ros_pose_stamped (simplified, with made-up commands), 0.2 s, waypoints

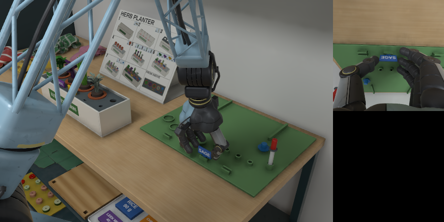R 611 -232 53, 20 -8 -98, 47 88 2, 51, tips 0 -38 176, 30 37 178, 0 37 178, -30 37 178. Base. Camera -190 -374 662, 81 27 -51, 31 -95 0
pose: {position: {x: 0.6106, y: -0.2319, z: 0.0529}, orientation: {x: 0.241, y: 0.964, z: -0.017, w: 0.107}}
gripper: {position: 0.0514}
thumb: {thumb_x: 0.0000, thumb_y: -0.0381, thumb_z: 0.1756}
index: {index_x: 0.0303, index_y: 0.0368, index_z: 0.1776}
middle: {middle_x: 0.0000, middle_y: 0.0366, middle_z: 0.1781}
ring: {ring_x: -0.0303, ring_y: 0.0367, ring_z: 0.1777}
base: {forward: 0.0000, left: 0.0000, turn_left: 0.000}

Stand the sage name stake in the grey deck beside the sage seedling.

pose: {position: {x: 0.6109, y: -0.2316, z: 0.0512}, orientation: {x: 0.241, y: 0.964, z: -0.017, w: 0.108}}
thumb: {thumb_x: 0.0000, thumb_y: -0.0393, thumb_z: 0.1756}
index: {index_x: 0.0303, index_y: 0.0365, index_z: 0.1776}
middle: {middle_x: 0.0000, middle_y: 0.0350, middle_z: 0.1781}
ring: {ring_x: -0.0303, ring_y: 0.0352, ring_z: 0.1777}
